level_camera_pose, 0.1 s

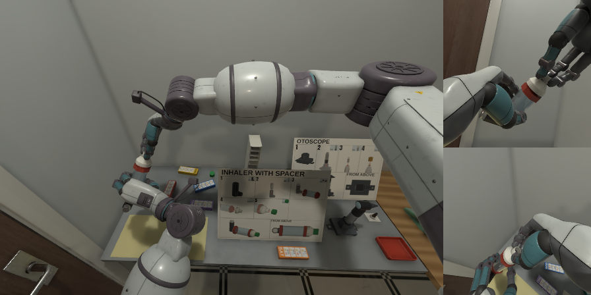R -247 377 421, -42 83 -36, -36 21 91, 11, tips 21 43 153, 33 75 154, 8 73 154. L -291 466 373, -50 47 73, 80 56 19, 40, tips 25 -26 153, 32 -86 155, 9 -85 155. Base. Camera 737, 0 65 76, 100 0 0
R438594355458583464464521591011t500500500i500500500m500500500 L427617343450547573580556519040t500500500i500500500m500500500 B500500500

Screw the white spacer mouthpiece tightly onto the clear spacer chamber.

R438594355461585464504540591000t504519494i498487495m500493497 L427617343450547573580556519025t502462488i498521494m499518494
